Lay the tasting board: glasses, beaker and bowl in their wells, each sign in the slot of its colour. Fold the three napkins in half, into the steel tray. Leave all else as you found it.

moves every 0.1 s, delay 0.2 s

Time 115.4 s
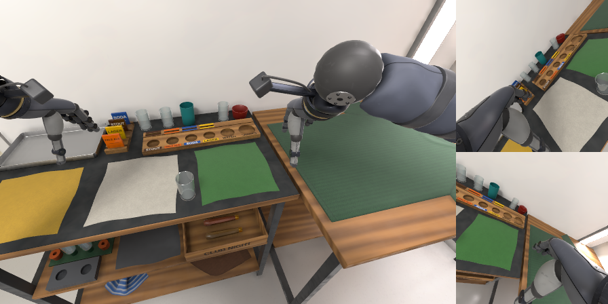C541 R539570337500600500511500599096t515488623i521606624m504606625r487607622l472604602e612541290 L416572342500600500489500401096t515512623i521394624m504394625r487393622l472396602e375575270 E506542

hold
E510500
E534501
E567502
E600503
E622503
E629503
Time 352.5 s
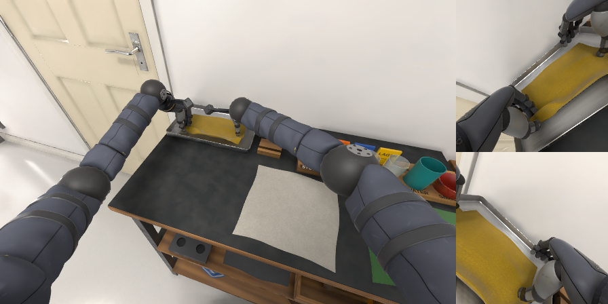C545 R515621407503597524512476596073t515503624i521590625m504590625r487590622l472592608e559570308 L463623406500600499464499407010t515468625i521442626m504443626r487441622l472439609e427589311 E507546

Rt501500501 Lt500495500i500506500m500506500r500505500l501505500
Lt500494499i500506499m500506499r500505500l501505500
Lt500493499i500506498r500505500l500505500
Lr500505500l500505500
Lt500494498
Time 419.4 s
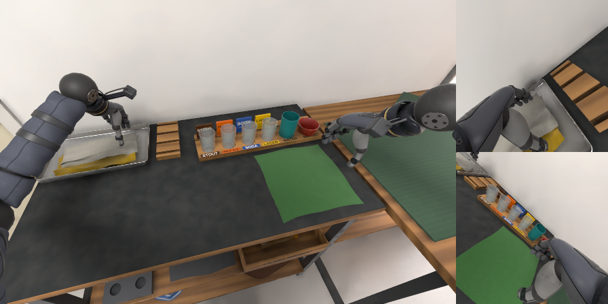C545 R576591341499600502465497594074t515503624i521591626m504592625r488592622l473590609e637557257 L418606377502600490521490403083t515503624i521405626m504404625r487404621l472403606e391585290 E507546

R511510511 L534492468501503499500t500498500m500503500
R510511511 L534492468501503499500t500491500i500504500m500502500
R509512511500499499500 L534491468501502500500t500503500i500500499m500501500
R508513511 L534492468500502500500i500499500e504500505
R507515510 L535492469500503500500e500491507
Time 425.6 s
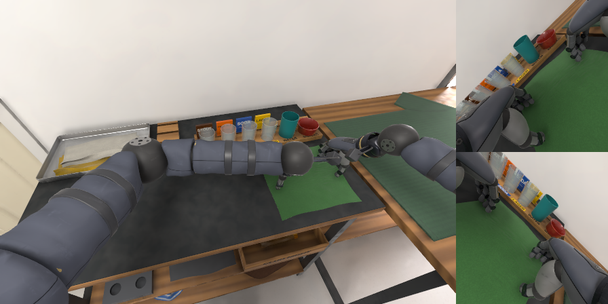C545 R588624357500600500461500592049t514517624i521578626m504584625r488586622l473587609e632569264 L541624347501600501505501400064t514491625i521413626m504413625r487413621l472410609e461575320 E507546

Rt499495501i500499500m500497500r500494500l500495500 Lt501494500i500504500m500501500r500506500l499504500
Rt499484503i500506501m500504501r500503500l500503501 Lt501485499i500508500m500504500r500507500
Rt499478502i500511501m500509501r500510500l501507500 L499503500t501483499i500509500m500505500l500503500
Rt499477502i500512501m500509501l501505500 Lt501487499r500503500l500502500
Rt499476501i500510500m500507500l500504499 Li500505500m500505500r500505500l500505500
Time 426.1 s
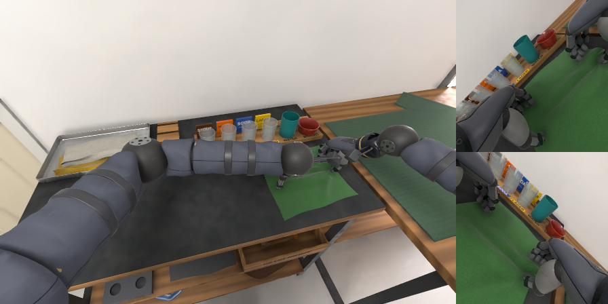C545 R587625358500600502461498592035t516528623i521576625m504579625r488579622l472583610e632570264 L542625347501600501505501400058t515489624i521416626m504414625r487417621l472416609e461575319 E507546

Rt499477500m500505500 L500504500t500499500m500505500r500506500l500506500
Rt500478500i500501500m500502500 Lr500506500l500505500
Rt500480499i500498500m500499500l500501500 Lt500501501l500504500
Rt500484499 Lr500503500
Rt500501500i500499500m500499500r500497500l500497500 Lt500502501
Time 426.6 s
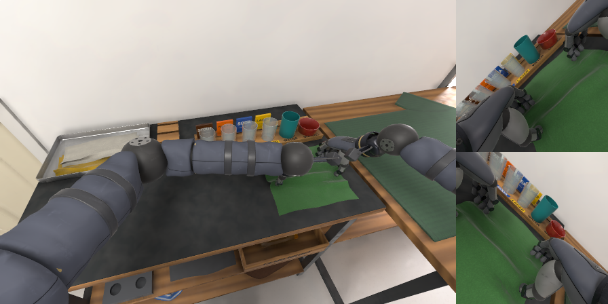C545 R587624358500600501461499592065t515508624i521588626m504588625r488586622l472588609e632569264 L542625347501600501505501400045t515480624i521418626m504421625r487424622l472422609e461575319 E507546

Rt501519500i500495500m500497500 Lm500501500r500502500l500501500
Rt502535497i500488500m500493500 Ll500502500
Rt503543493i500483499m500489499 Li500503499m500502500r500502500
Rt503539492i500485498m500489499r500498500l500498500 Lt500503500r500501500
Rt502523494i500487498m500488499r500490500l500490500 Lt500505500i500501500m500499500r500498500l500498500
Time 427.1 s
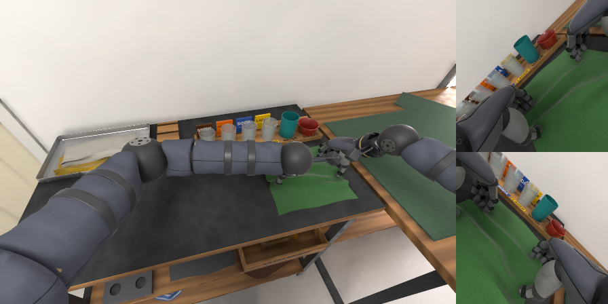C545 R587624357500600501461500592054t515513624i521579626m504585625r488583622l472585609e632569264 L541625347501600501505501400042t515479624i521420626m504423625r487427621l472425609e461575320 E507546

Rt499502501i500491499m500491500r500487500l500487500 Lt500508501i500497501m500495501r500492500l500492500
R502506498t498492504i500493499m500493500r500487499l500488500 Lt500510501i500495501m499493501r500489500l501492500
Rt498490504r500491499l500492500 Lt500511500i500494500m499493500r500491500l501491500
Rt499492503i500496500m500498500r500494500l500495500 L499504500t501511500i500494500m499494500l500495500
Rt499494502i500497500l500497500 Lt501511500m500495500l500497500
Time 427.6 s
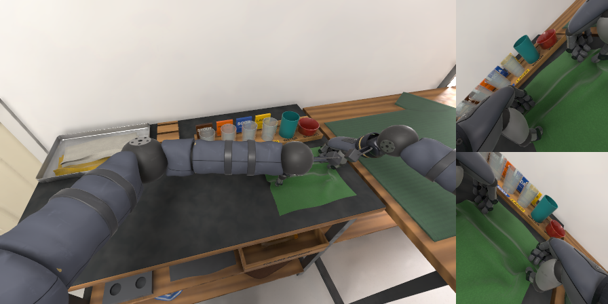C545 R587625358499600502461498592017t516539621i521571625m504570624r488570622l472571609e632570264 L542624347501600501505501400047t515482624i521420626m504420625r487419622l472418609e461575319 E507546

Rt500494502i500498501 Lt500511500i500496500
R502507498i500498500r500499500l500498500 Lt500510500
Rt500494502m500500501 Lm500498501
Rr500499500 Lt500502501i500503500m500502501r500502500l500503500
Rt499491502i500501500m500503501r500503500l500504501 L500505499t500489500i500505500m500502500r500504500l500505500
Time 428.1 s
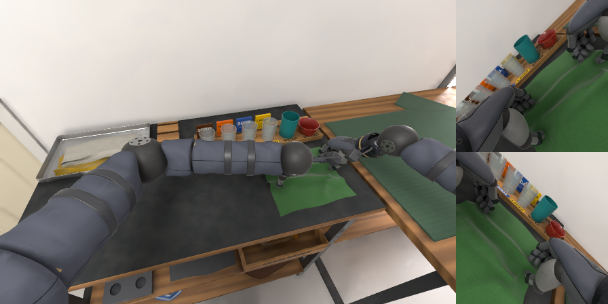C545 R587625358499600502461498592021t516534623i521570625m504569625r488565622l472566609e632570264 L541625347501600501505501400060t515490624i521415625m504416625r487416622l473414609e461575319 E507546

Rt499484502i500506501m500508501r500511500l500510501 Lt501475497i499512499m500505499l500504500
R502507498t499479501i500510500m500512500r500514500l500513500 L500505500t503463492i499516498m500509499
Rt499478501i500510500m500512500r500511500l500513499 L500504502t503465492i500515498m500510499r500503500l500502500
R501507499t500479501i500510500m500510500r500507500 L500504502t502483495m500509499r500508500l500507500
Rt499480501i500507500m500507500 Lt499502502i500506500m500508500r500510500l500510500
R502506497t500479501i500505500 L500504498t498509504i500503500r500510500l500509500
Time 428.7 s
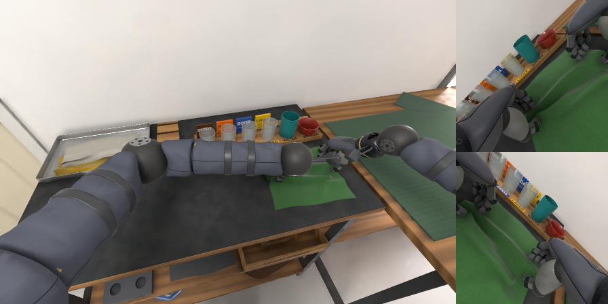C545 R587625358500600502461498592037t516525623i521577625m504578625r488578622l472579610e632570264 L541625347501600501505501400019t517460619i521429624m504423624r487421622l473419609e461576319 E507546

Rt500480501i500501500 Lt498510504i500502500m500503501l500506500
Rt500481501i500498500m500499501 L500505498t499507503i500502500r500505500l500505500
Rt500493501i500496500m500497500r500498500l501497500 Lt500506502l500503500
Rt500500501i500495500m500495500 Lt500507502i500499501m500499501r500498500l500499500
Rt500499500i501500500m500499500r500497500l500497500 Lt500513502i500495501m500495501r500492500l500492500
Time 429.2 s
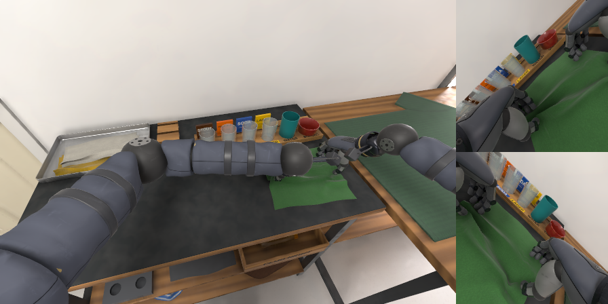C545 R587624358500600501461499592055t515514624i521583625m504584625r488581622l472583609e632570264 L541625347501600502505502400020t515465622i521431625m504430624r487433622l472431609e461576319 E507546

R502506497t500508500i500496500m500498500r500496500l500497500 Lt500517502i500492501m500492501r500489500l500488500
Rt500501500i500499500m500497500r500500499l499500500 Lt500517501i500492500m500492500r500490500l500490500
Rt500505500i500496500m500498500r500497500l500497500 Lt500517501i500492500m500493500
Rt501512498i500493499m500495499r500496500l500496500 Lt500517500i500493500m500494500
Ri500493499 Lt500516501i500494500m500496501
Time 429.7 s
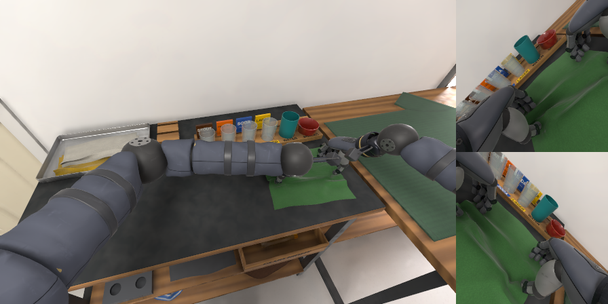C545 R587624358500600501461500592047t515517624i521578625m504580625r488577622l472579609e632569264 L541625347501600501505501400033t515474624i521426625m504425625r487424622l472421610e461576319 E507546

Rt500509499i500496500m500497500r500496500l500496500 Lt500515501
R500505502t500496501i500506501m500502501r500505500l500505500 Lt500512501
Rt500494501 Li500501500
R501502501500500500500 L500501501500500500500t500500501m500499500r500504500l500503500
R501502499t500495500 Lt500492500i500504500m500501500
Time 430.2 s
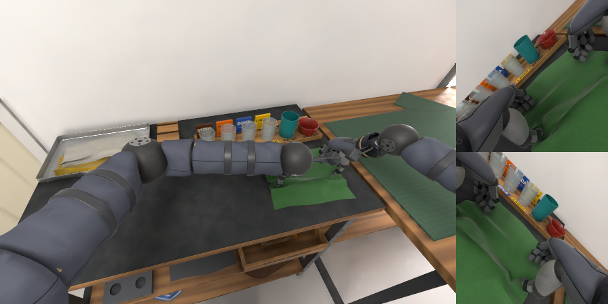C545 R587624357500600500461500592040t515519624i521573625m504576625r488573622l472575609e632569264 L541625347501600501505501400049t515484624i521418625m504421625r487421622l472420610e461576320 E507546

R501502499 Lt500487499i500505500m500503500
hold
Rt499496500m500501500 Lt501489499i500504500m500503500r500502500l500503500
R501502500 L500502501i500504500m500504500r500504500l500504500
Lt500495499i500504500m500504500r500504500l500505500
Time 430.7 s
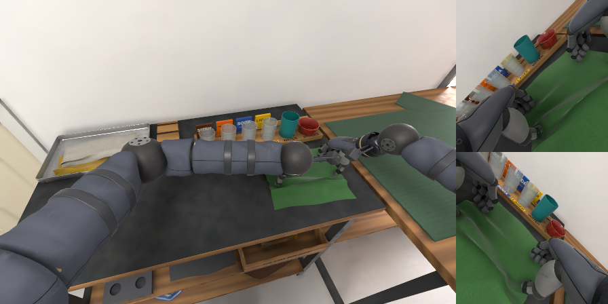C545 R587624357500600500461500592047t515516624i521578626m504578625r488578622l472581609e632569264 L541624347501600501505501400039t515478624i521424625m504423625r487425622l472423609e461575319 E507546

Rt499497501i500499500l500499500 Lm500504500r500504500l500504500
Rt499498501 Lt500498500m500503500r500504500l500504500
R501504500 L500501500
Rm500499500 Lt500502501
Rm500499500 Lm500502500r500502500l501502500
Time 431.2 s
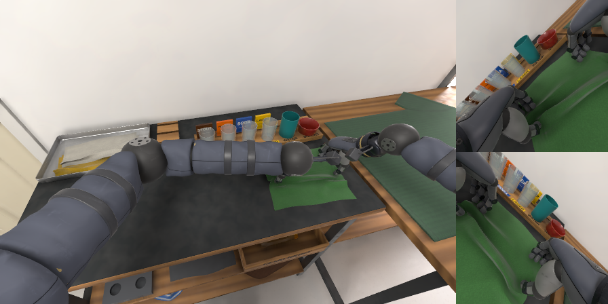C545 R587624357500600500461500592048t515515625i521577626m504578625r488578622l472580609e632569264 L541624347501600501505501400029t516472623i521428625m504427625r487431622l472429610e461575319 E507546

R500505501 Lm500502500
R500505502
R500505504t499499500
R500505505t499501500 Lr500501500
R499504507t499500499i500499500r500499500 Ll500501500
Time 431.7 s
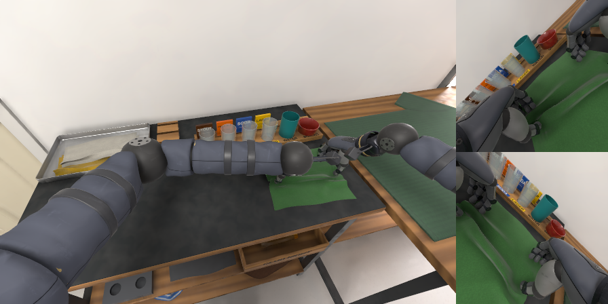C545 R587624358500600500461500592049t515514625i521577626m504577625r488578622l472580609e632569265 L541624347501600501505501400029t516473624i521428625m504429625r487434622l473432610e461575319 E507546

R499504508t499508499i500497500m500499500r500493500l500494500
R498504509t500516498i500495499m500497499
R498504509t501522497i500494499m500496499r500494500l500494500
R499504508t501517498i500496499m500497500r500497500l500497500
R498504506t499500500i500508501m500504501r500504500l500505500
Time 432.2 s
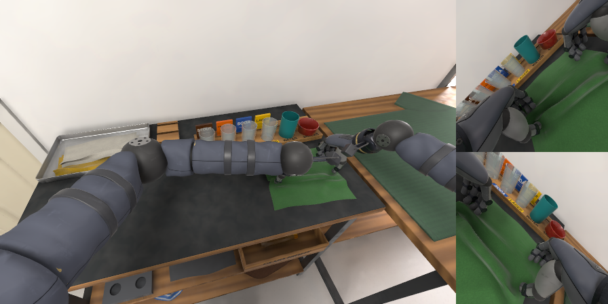C545 R586624361500600500461500592046t515512624i521571625m504575625r488573622l472575609e630570267 L541624347501600501505501400028t515473624i521428625m504430625r487435622l473433610e461576319 E507546

Rt499495501r500507500l501507500
R501501500500500500500t499495501 L500501501
Rt500496501m500504501
Ri500503500l500501500
Rt500497500
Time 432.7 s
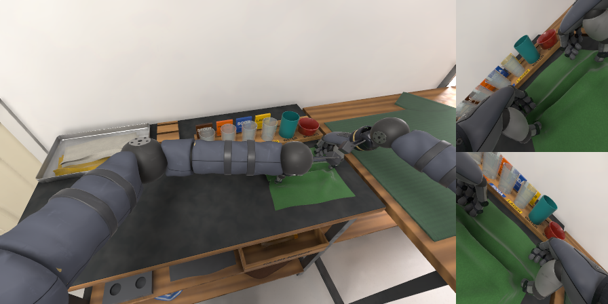C545 R586624363500600500461500592044t515518624i521576625m504577625r488577622l473579609e629570269 L541624347501600501505501400029t515473624i521428625m504430625r487435622l473433610e461575319 E507546

Ri500501500
hold
R500500500i500499500
R500499500m499502500
R500497501
R500494500t500496500i500505500m499506500r500505500l500504500
R501493498t500495500i500507500m500506500r500507500l500507500
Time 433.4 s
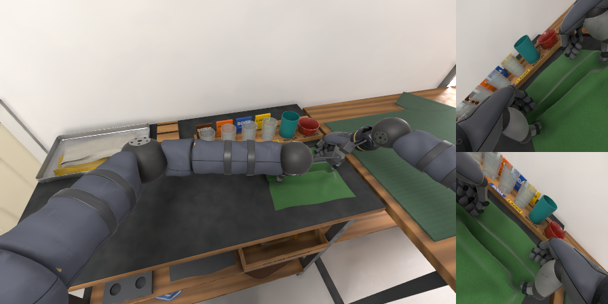C545 R586624362500600500461500592049t515514624i521578625m504578625r488578622l473580609e629570268 L541624347501600501505501400029t515473624i521428625m504430625r487435622l473433610e461575319 E507546

R501494496m501504500
R501497494
R501499493
R502500492
R502500493
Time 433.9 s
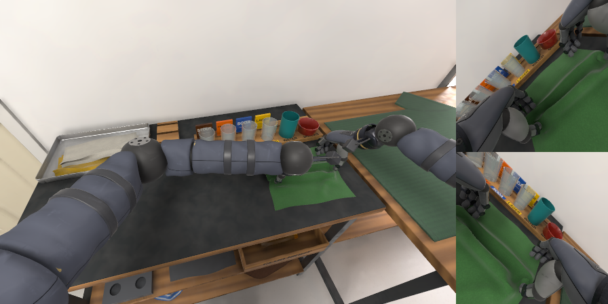C545 R586621361500600500461500592060t515509624i521584625m504584625r488584622l473587609e630569267 L541624347501600501505501400029t515473624i521428625m504430625r487435622l473433610e461575319 E507546

R501502494
R501505495
R501506497 Lt500501500
R500506499
R500505500
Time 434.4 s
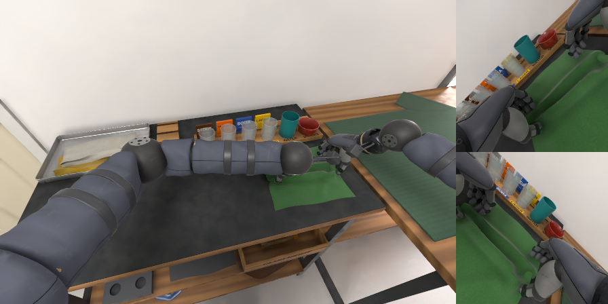C545 R587622357500600500461500592060t515509624i521584625m504584625r488585622l473587609e632569264 L541624347501600501505501400029t515473624i521428625m504430625r487435622l473433610e461575319 E507546

R500504500
hold
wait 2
R500502500 Lt500503500i500499500m500498500r500497500l500497500
R500503500m499500500 Lt500506500i500498500m500496500r500493500l500493500
R500504500 Lt500508500i500497500m500495500r500490500l500490500
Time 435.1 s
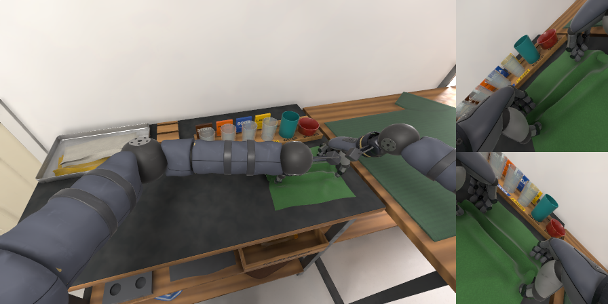C545 R587624357500600500461500592060t515509624i521584625m504584625r488585622l473587609e632570264 L541624347501600501505501400029t515473624i521428625m504430625r487435622l473433610e461575319 E507546

Lt500508500i500497500m500495500
Lt500506501
Rt501501500 Lt499505501
Rm500501501 L500503500m500498501
Lm500500501
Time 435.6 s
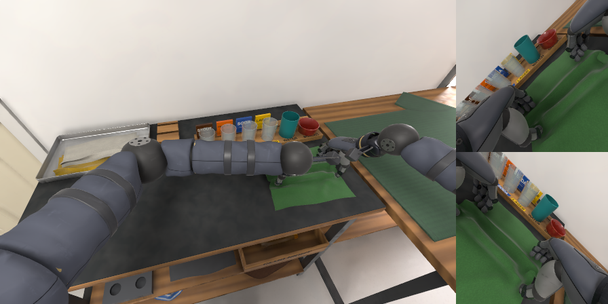C545 R587624357500600500461500592061t514509624i521584625m504584625r488585622l473587609e632570264 L541625347501600501505501400040t515480624i521425625m504425625r487424622l473423610e461576319 E507546

L500504500t500505500
R500505500t501505500i500496500m500496500r500496500l500496500 Lt500498500i500503500m500504500r500504500l500502500
Ri500495500m500495500r500495500l500495500 Lt500496500i500504500m500505500r500505500l500503500
Ri500495500l500495500 Li500504500m500505500r500505500
Ri500495500r500495500l500495500 Li500504500m500501500r500505500l500503500
R501504500t501505500i500495500m501500500r500495500l500495500 Lt500495500i500504500r500505500l500504500
Ri500495500r500495500l500495500 L500504500i500504500r500505500
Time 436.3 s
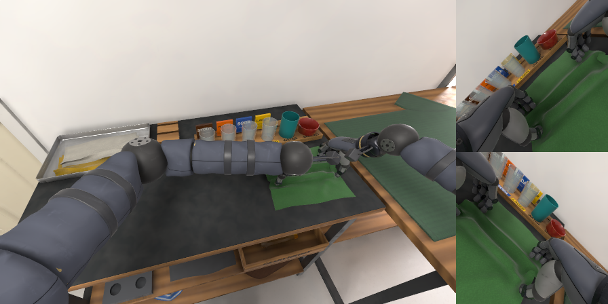C545 R587624357500600500461500592058t514509624i521580625m504584625r488580622l473582609e632570264 L541624348501600501505501400038t515480624i521429625m504425626r487429622l473425610e461576319 E507546

Rt501500500i500495500r500495500l500495500 Lt500495500i500504500r500505500l500504500
R500505500i500495500r500495500l500495500 Lt500494500i500504500r500505500l500505500
Rr500494500l500495500 Li500505500r500505500
Ri500494500r500494500l500495500 Lt500499500i500505500r500505500l500505500
Rm499500500r500494500l500495500 Li500505500r500505500l500506500
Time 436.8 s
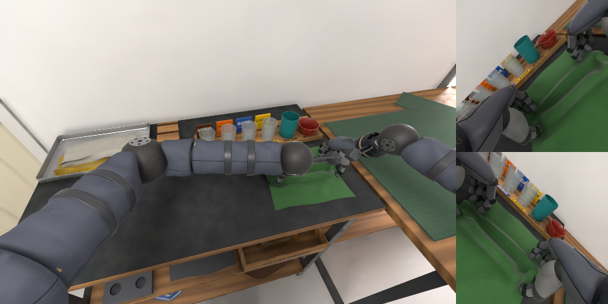C545 R587624358500600501461500592055t515510624i521577626m505584625r488573622l473574609e632570264 L541624347501600501505501400034t515478625i521433625m504425626r487436622l472431610e461576319 E507546

Ri500494499r500494500l500495500 Li500505500r500505500l500506500
Rt501513500i500493499m500497500r500506500l500506500 Li500506500r500505500l500506500
Rt502526496i500487497m500494499 L499503501i500507500r500506500l500506500
R501506499t503536493i499483496m500490499 Li500508499r500506500l500506500
R500505500t503535492i499485496m500490499r500500499l500499500 L500504500t501490498m500503499r500495500l500497500
